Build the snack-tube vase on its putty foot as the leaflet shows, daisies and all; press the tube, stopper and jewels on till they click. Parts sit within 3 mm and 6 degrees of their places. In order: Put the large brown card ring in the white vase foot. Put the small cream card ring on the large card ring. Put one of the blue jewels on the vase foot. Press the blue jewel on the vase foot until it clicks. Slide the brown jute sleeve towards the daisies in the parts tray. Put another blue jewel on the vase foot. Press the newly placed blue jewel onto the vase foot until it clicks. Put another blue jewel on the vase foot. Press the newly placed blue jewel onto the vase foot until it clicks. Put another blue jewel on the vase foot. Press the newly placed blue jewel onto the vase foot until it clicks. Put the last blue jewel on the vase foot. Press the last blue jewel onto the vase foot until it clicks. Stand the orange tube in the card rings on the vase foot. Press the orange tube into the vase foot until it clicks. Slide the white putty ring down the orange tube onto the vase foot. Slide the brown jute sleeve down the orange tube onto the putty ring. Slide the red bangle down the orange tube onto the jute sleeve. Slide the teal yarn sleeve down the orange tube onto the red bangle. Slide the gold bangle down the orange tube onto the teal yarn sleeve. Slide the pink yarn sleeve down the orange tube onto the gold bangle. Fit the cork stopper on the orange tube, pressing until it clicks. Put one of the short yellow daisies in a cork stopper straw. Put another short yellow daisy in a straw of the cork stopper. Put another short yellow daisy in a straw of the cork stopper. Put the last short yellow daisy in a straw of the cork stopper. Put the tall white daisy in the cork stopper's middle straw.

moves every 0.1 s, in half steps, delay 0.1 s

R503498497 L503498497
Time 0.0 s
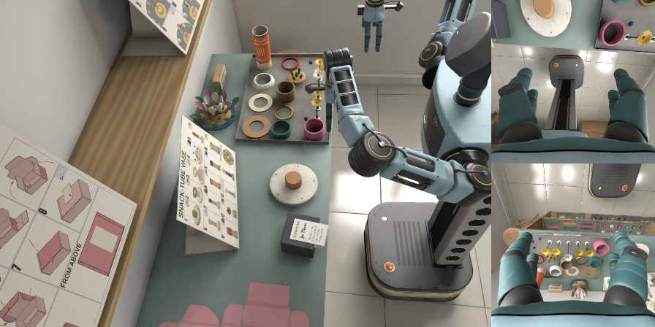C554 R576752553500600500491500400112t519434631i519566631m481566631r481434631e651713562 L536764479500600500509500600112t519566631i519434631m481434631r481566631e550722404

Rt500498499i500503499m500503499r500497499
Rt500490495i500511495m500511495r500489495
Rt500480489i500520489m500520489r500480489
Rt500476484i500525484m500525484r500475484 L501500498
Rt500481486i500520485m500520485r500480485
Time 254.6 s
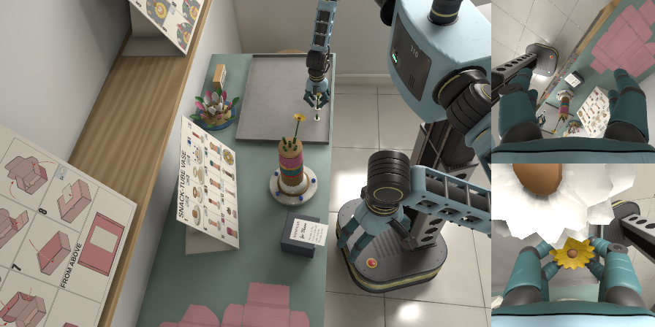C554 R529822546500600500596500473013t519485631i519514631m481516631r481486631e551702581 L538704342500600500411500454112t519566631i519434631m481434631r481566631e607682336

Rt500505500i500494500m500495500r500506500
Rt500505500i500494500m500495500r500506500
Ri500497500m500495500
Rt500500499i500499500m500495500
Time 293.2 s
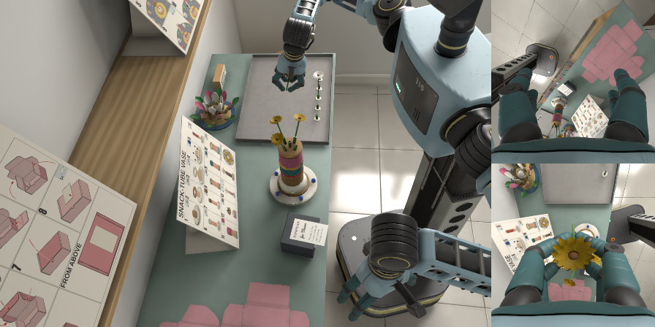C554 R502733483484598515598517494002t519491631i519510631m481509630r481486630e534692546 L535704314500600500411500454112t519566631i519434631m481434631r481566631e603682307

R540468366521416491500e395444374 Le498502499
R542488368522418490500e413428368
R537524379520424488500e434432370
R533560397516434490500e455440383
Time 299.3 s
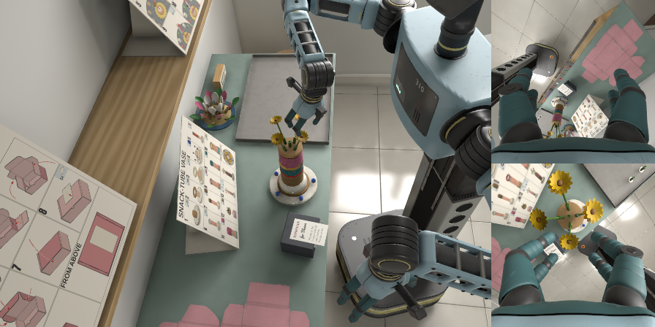C554 R509740453484598513581505559049t519467631i519533631m481533631r481467631e513679520 L535704313500600500411500454112t519566631i519434631m481434631r481566631e603682307

R460494634479564497500
R471506636479562497500
R484516636480556499500
R498528635480550499500
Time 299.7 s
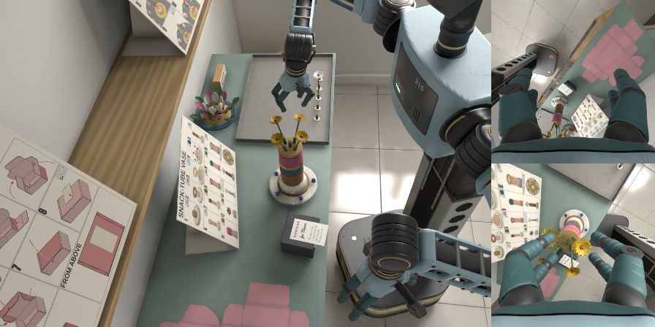C554 R503740475489599504596509525049t519467631i519533631m481533631r481467631e530683543 L535704314500600500411500454112t519566631i519434631m481434631r481566631e604682307

R509538634480544499500
R520546630480538499500
R529552627480534502500e662514538
R535554625480530502500e659514523
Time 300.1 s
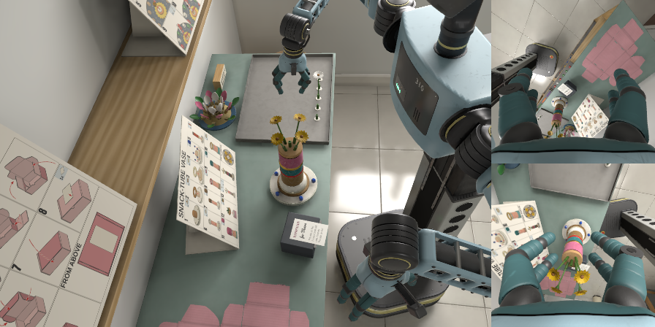C554 R504748500490599493599510497049t519467631i519533631m481533631r481467631e562687559 L535704314500600500411500454112t519566631i519434631m481434631r481566631e603682307

R542558620480528502500e649510507
R546562618482524500500e636508495
R549564615482522500500
R551564612482520500500
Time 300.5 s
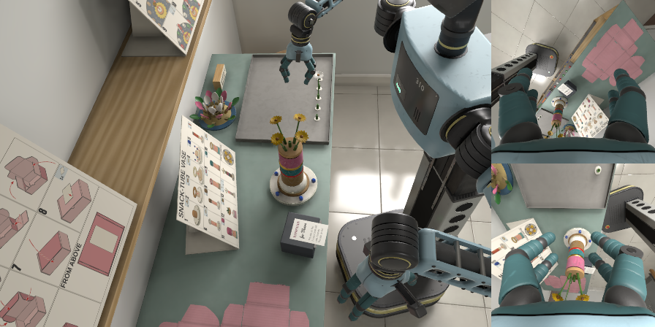C554 R510757517488598484598509482049t519467631i519533631m481533631r481467631e581688560 L535704314500600500411500454112t519566631i519434631m481434631r481566631e603682307

R551566612483520501500
R553566611483518501500e571506479
R553568611483518501500e557516480
R554570609482518500500
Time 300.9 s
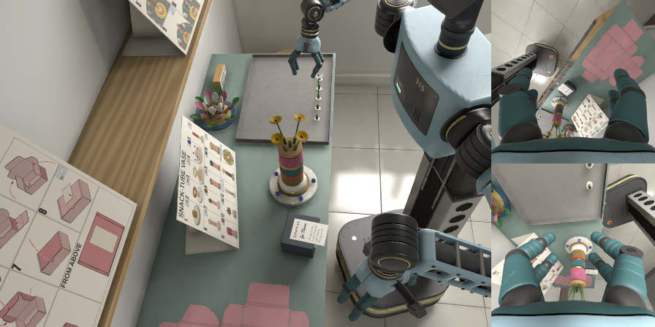C554 R518768535486596475595507471049t519467631i519533631m481533631r481467631e597688557 L535704314500600500411500454112t519566631i519434631m481434631r481566631e603682307

R553572608482516500500
R551578604482516500500
R546582597484514500500e494540498
R537580576488512498500
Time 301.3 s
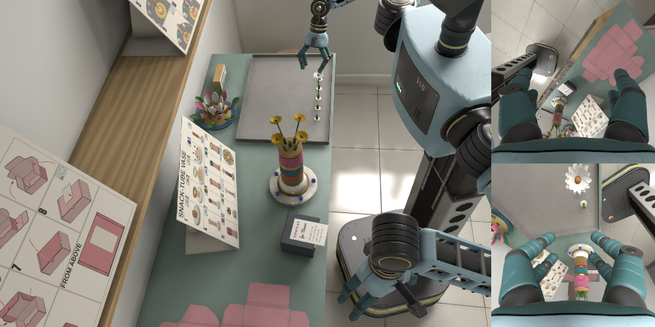C554 R527780553483592465592503461049t519467631i519533631m481533631r481467631e601692555 L535704314500600500411500454112t519566631i519434631m481434631r481566631e603682307

R527570552493508499500
R514546527
R507522511
hold
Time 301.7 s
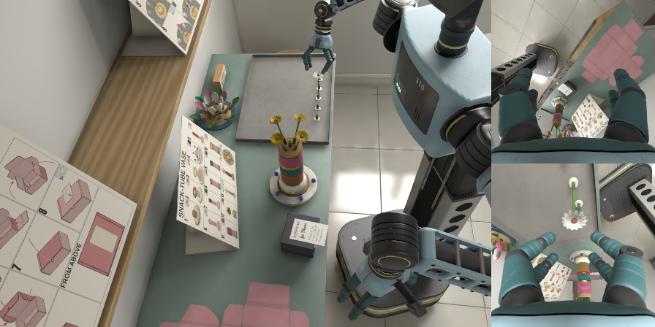C554 R531791562481590461590500457049t519467631i519533631m481533631r481467631e598698555 L535704314500600500411500454112t519566631i519434631m481434631r481566631e603682307

hold
hold
hold
hold
hold
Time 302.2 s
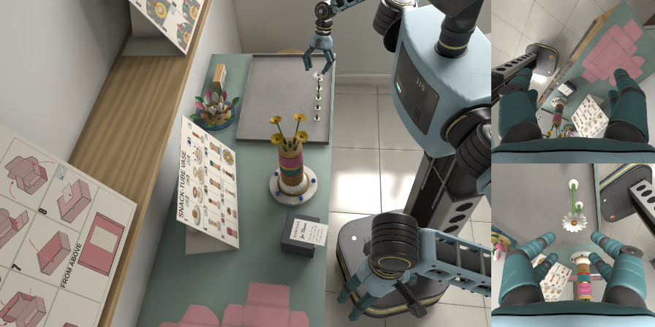C554 R531792562481591462590500457049t519467631i519533631m481533631r481467631e598699555 L535704314500600500411500454112t519566631i519434631m481434631r481566631e603682307

R503500497
hold
hold
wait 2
R500524497
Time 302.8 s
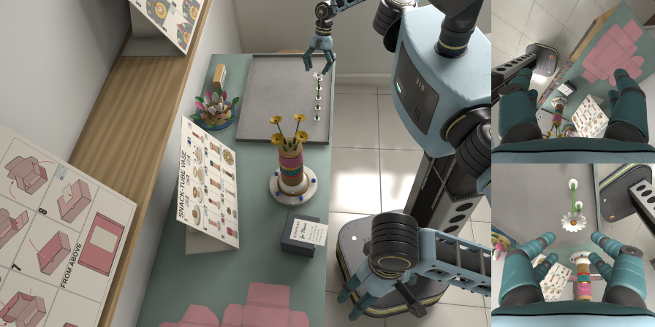C554 R531792561482591462590500457049t519467631i519533631m481533631r481467631e598699555 L535704314500600500411500454112t519566631i519434631m481434631r481566631e603682307

R500548494
R500564494e476532500
R500562500e487550491
R500558503e511598462
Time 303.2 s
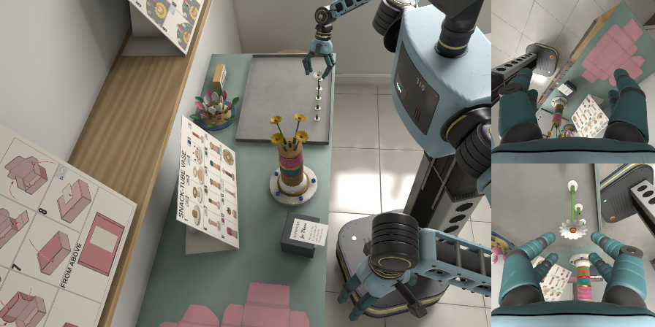C554 R531798560482590461590500457049t519467631i519533631m481533631r481467631e595701555 L535704314500600500411500454112t519566631i519434631m481434631r481566631e603682307

R500552500e516604453
R501544496501502498500e511588457
R502530494e501550474
hold
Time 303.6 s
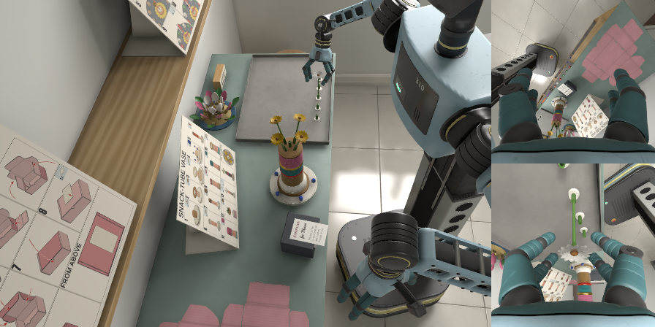C554 R531807561481590461590500457049t519467631i519533631m481533631r481467631e597716550 L535704314500600500411500454112t519566631i519434631m481434631r481566631e603682307

hold
Rt500505500i500495500m500495500r500505500
hold
Rt500505500i500495500m500495500r500505500
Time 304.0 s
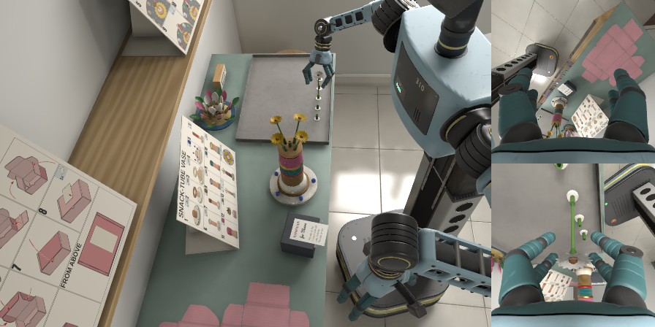C554 R531809560482591462590500457048t519468631i519532631m481532631r481468631e597719548 L535704314500600500411500454112t519566631i519434631m481434631r481566631e603682307

Rt500505500i500495500m500495500r500505500
Rt500505500i500495500m500495500r500505500
Ri500495500m500495500r500505500
Rt500504500i500495500m500495500r500505500
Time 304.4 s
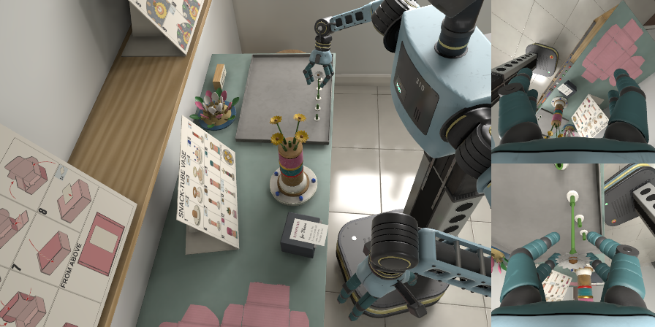C554 R531809560482591462590500457036t519475631i519526631m481526631r481474631e597719548 L535704314500600500411500454112t519566631i519434631m481434631r481566631e603682307

Rt500504500i500495500m500495500r500505500
Rt500504500i500495500m500495500r500505500
Rt500504500i500495500m500495500r500505500
Rt500504500i500495500m500495500r500505500
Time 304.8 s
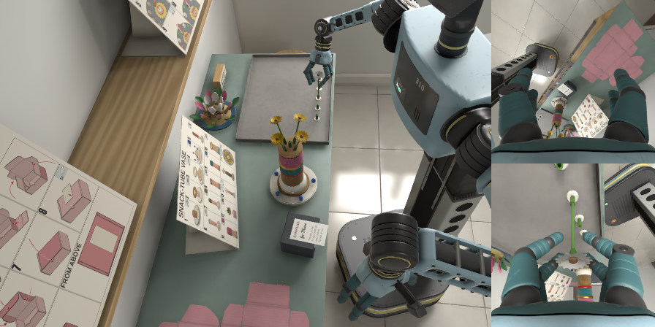C554 R531809560482591462590500457025t519480631i519521631m481521631r481480631e597719548 L535704314500600500411500454112t519566631i519434631m481434631r481566631e603682307

Rt500504500i500495500m500495500r500505500
Rt500504500i500495500m500495500r500505500
Rt500504500i500495500m500495500r500505500
Rt500504500i500495500m500495500r500505500
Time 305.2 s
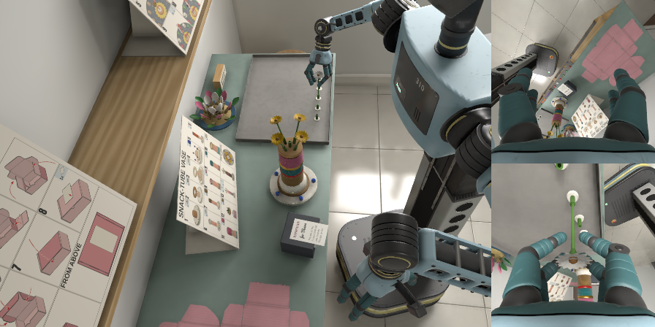C554 R531809560482591462590500457014t519485631i519515631m481514631r481486631e597719548 L535704314500600500411500454112t519566631i519434631m481434631r481566631e603682307

Rt500504500i500495500m500495500r500505500
Rt500504500i500495500m500495500r500505500
Rt500504500i500495500m500495500r500505500
Rt500504500i500495500m500495500r500505500
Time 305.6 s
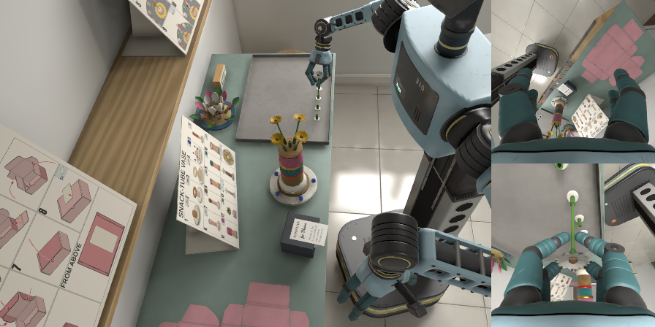C554 R531809560482591462590500457005t519489631i519510631m481510631r481491631e597719548 L535704314500600500411500454112t519566631i519434631m481434631r481566631e603682307

Rt500501500i500498499m500498499r500502499
Rt500501499i500497498m500498498r500502498
hold
Rt500503499i500495499m500496499r500504499
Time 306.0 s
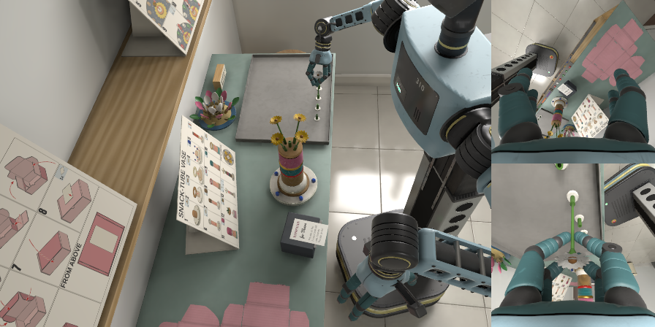C554 R531809560482591462590500457002t519490631i519509631m481507631r481493631e597719548 L535704314500600500411500454112t519566631i519434631m481434631r481566631e603682307

Ri500496499
hold
hold
R502496501
R502478501
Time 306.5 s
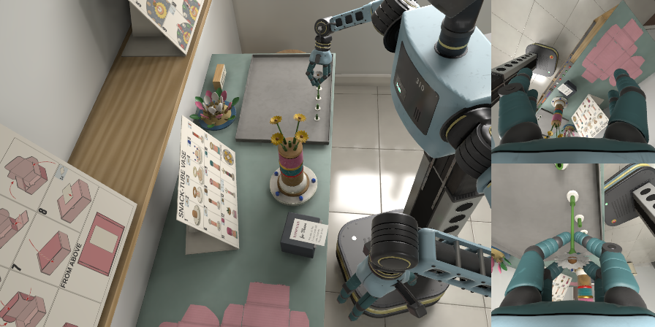C554 R531809560482591462590500457002t519490631i519508631m481507631r481494631e597719548 L535704314500600500411500454112t519566631i519434631m481434631r481566631e603682307

R501456498
R500440497
R497432492
R485428474499496502500e520472504
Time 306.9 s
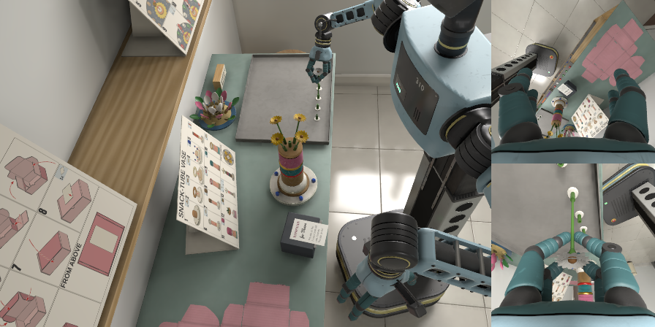C554 R531803560482591463590500456002t519490631i519508631m481507631r481494631e599716549 L535704314500600500411500454112t519566631i519434631m481434631r481566631e603682307

R474422454499494502500e511462512
R459416434500490500500e503452518
R453412420498488499500
R448412411498488499500
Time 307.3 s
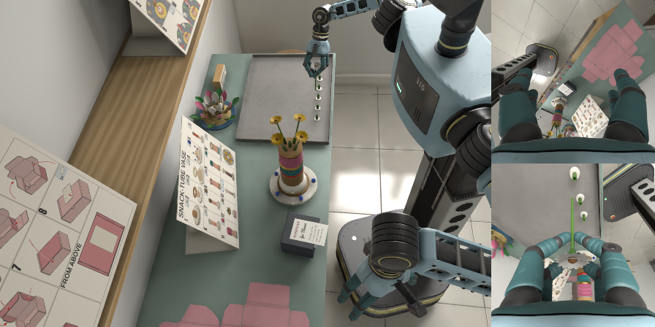C554 R527791554482591463591501459002t519490631i519508631m481507631r481494631e602709551 L535704314500600500411500454112t519566631i519434631m481434631r481566631e603682307

R444412408498488499500
R444412408498488499500e470484517
R447412408497488500500
R449412406499488502500
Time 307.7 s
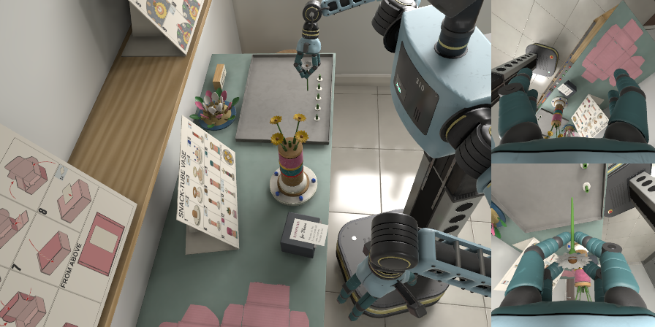C554 R518776540486591462594500465002t519490631i519508631m481507631r481494631e598703554 L535704314500600500411500454112t519566631i519434631m481434631r481566631e603682307

R451412406499488502500
R456412404500486500500e445486519
R460410402497486500500e436486516
R464410401497486500500e430486514
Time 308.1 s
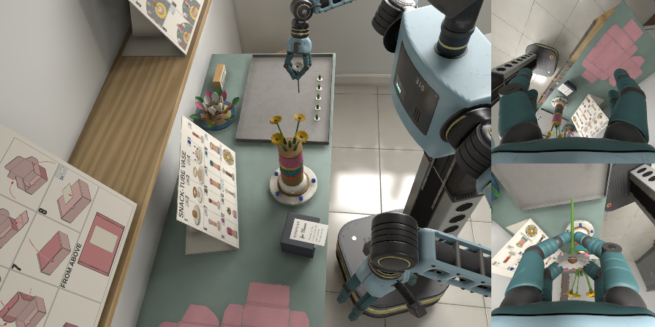C554 R509761524488591461596500472002t519490631i519508631m481507631r481494631e590701557 L535704314500600500411500454112t519566631i519434631m481434631r481566631e603682307

R469410400497488500500e429480513
R472410400499488502500e423474510
R478412400500488500500e415466507
R482412398498488499500e411458503
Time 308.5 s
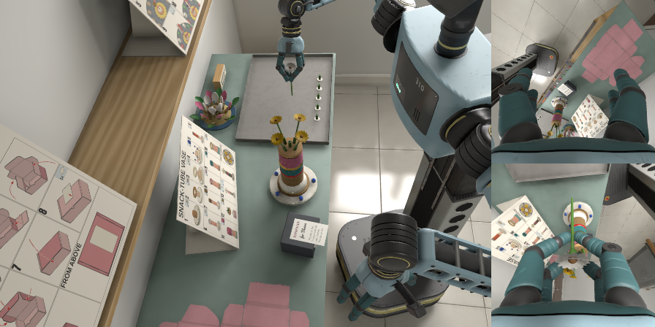C554 R503746507491591460598500479002t519490631i519508631m481507631r481494631e578697559 L535704314500600500411500454112t519566631i519434631m481434631r481566631e603682307

R486412396497488500500e409454496
R490412394497488500500
R494412393497488500500
R497412392497486500500
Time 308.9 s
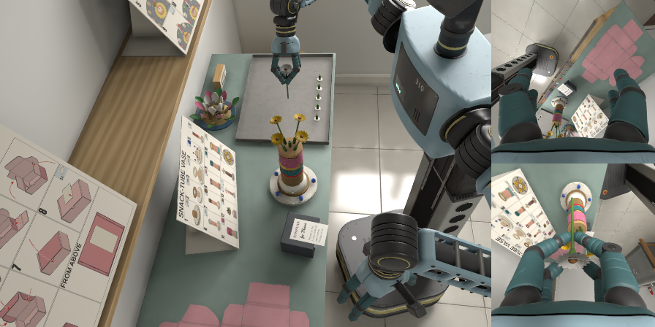C554 R500731490494591460599500486002t519490631i519508631m481507631r481494631e563690559 L535704314500600500411500454112t519566631i519434631m481434631r481566631e603682307

R498416391497486500500
R498430388497486500500e410424455
R498450388497488500500
R499490399496490502500
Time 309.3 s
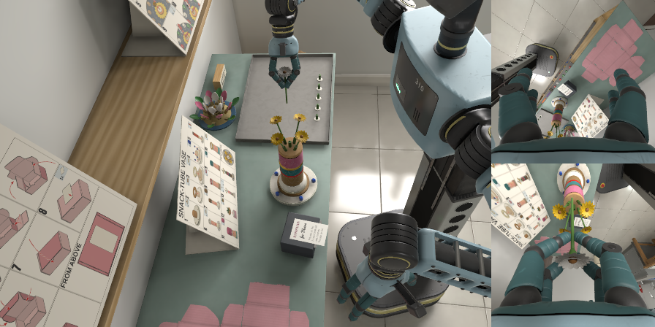C554 R499718471498591460600500494002t519490631i519508631m481507631r481494631e547679554 L535704314500600500411500454112t519566631i519434631m481434631r481566631e603682307

R500532416494490500500
R500576442
R500602463
R500606484497498500500
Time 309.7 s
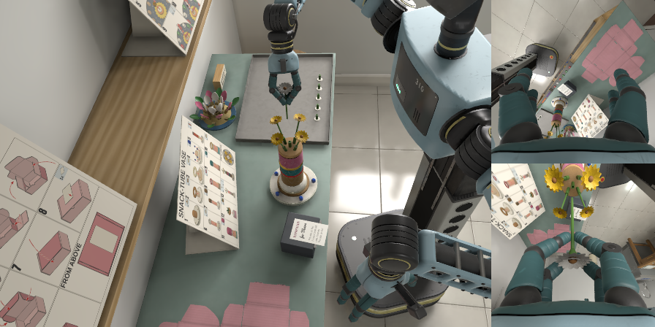C554 R499720456500591459600500500002t519490631i519508631m481507631r481494631e536672546 L535704313500600500411500454112t519566631i519434631m481434631r481566631e603682307

R501592496
R502560501
hold
R503510503
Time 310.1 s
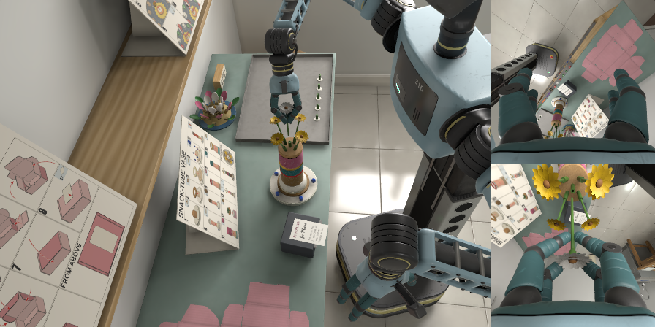C554 R498736453501591458600499501002t519490631i519508631m481507631r481494631e532676544 L535704314500600500411500454112t519566631i519434631m481434631r481566631e603682307

hold
hold
hold
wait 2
R502498504
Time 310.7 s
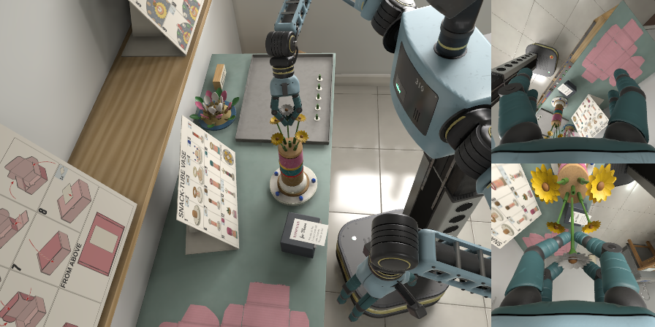C554 R498737453501591458600500500002t519490631i519508631m481507631r481494631e533676545 L535704314500600500411500454112t519566631i519434631m481434631r481566631e603682307

hold
hold
hold
R503508505499500502500
R506518508496500502500
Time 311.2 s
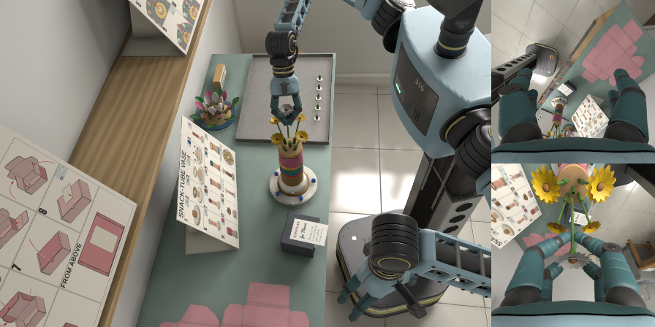C554 R498737454500590457600500500002t519490631i519508631m481507631r481494631e533676545 L535704314500600500411500454112t519566631i519434631m481434631r481566631e603682307

R506524508
R508524506494500500500
R505522504
R503522503e498500499
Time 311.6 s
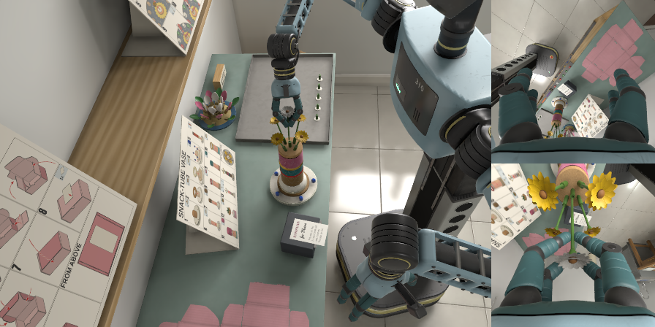C554 R499741455500589455600500500002t519490631i519508631m481507631r481494631e534678546 L535704314500600500411500454112t519566631i519434631m481434631r481566631e603682307

R502526501
R502530501
R502530501
R503526503
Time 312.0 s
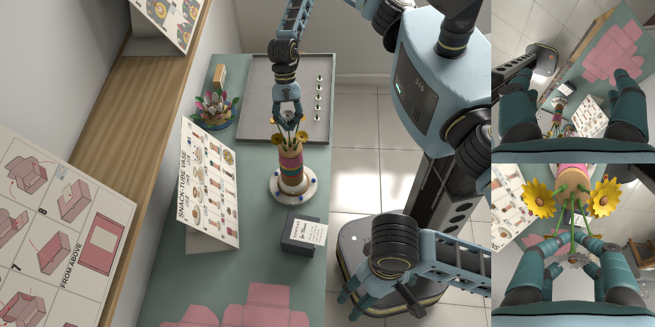C554 R499745454500589455600500501002t519490631i519508631m481507631r481494631e534678546 L535704314500600500411500454112t519566631i519434631m481434631r481566631e603682307

R503518503
hold
hold
hold
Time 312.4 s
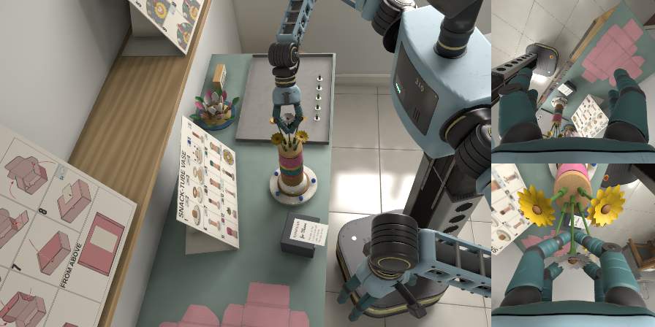C554 R499748455500589455600500501002t519490631i519508631m481507631r481494631e533679546 L535704314500600500411500454112t519566631i519434631m481434631r481566631e603682307

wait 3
Rt500501499i500498499m500498499r500502499
Rt500499500i500501500m500501500r500501500
Rt500498500i500502500m500502500r500498500
Rt500496500i500504500m500504500r500495500
Rt500490500i500511500m500511500r500488500
Rt500479500i500521500m500522500r500477500
Rt500481500i500521500m500522500r500478500
